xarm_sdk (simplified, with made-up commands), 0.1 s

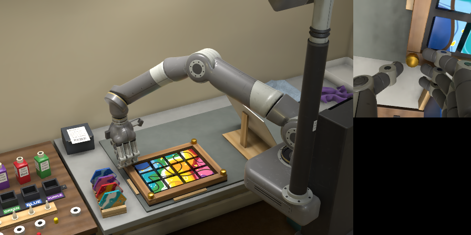R 712 269 68, 0 0 -100, -100 10 0, 31, tips 0 -28 176, 30 26 178, 0 26 178, -30 25 178. Base. Camera -825 1214 1363, 67 -53 -52, -63 -78 -1
arm.set_servo_cartesian([712.2, 269.2, 67.5, 180.0, -0.1, -95.5])
arm.set_gripper_position(172)
arm.move_thumb(0.0, -28.4, 176.1)
arm.move_index(30.3, 25.9, 177.9)
arm.move_middle(0.0, 25.8, 178.2)
arm.move_ring(-30.3, 25.2, 178.2)
base.move(0.0, 0.0, 0.0)

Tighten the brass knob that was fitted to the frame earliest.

arm.set_servo_cartesian([712.0, 269.2, 67.5, 180.0, -0.1, -95.5])
arm.set_gripper_position(143)
arm.move_thumb(0.0, -23.4, 176.1)
arm.move_index(30.3, 21.9, 177.9)
arm.move_middle(0.0, 21.8, 178.2)
arm.move_ring(-30.3, 21.2, 178.2)
